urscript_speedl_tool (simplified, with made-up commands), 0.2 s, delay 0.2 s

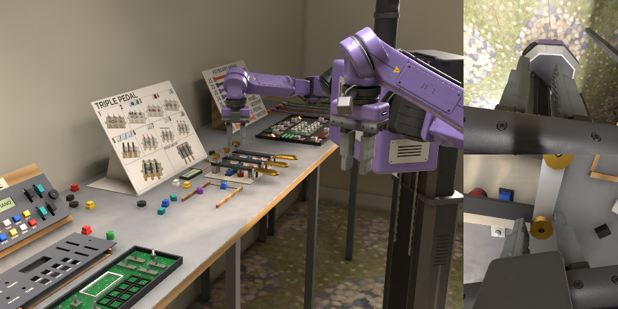R 14 528 1851, 0 100 0, -100 0 9, 33. L 235 332 1004, 0 100 0, -76 0 65, 27. Base. Camera 597, 0 30 96, 100 0 0

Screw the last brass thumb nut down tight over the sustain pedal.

right: speedl(in_tool([0.000, 0.000, 0.000, 0.01, 0.00, -2.06]), a=5)
right: rq_move(167)
left: speedl(in_tool([0.000, 0.000, 0.000, 0.00, 0.00, 0.00]), a=5)
left: rq_move(181)
set_base([0.000, 0.000, 0.00])
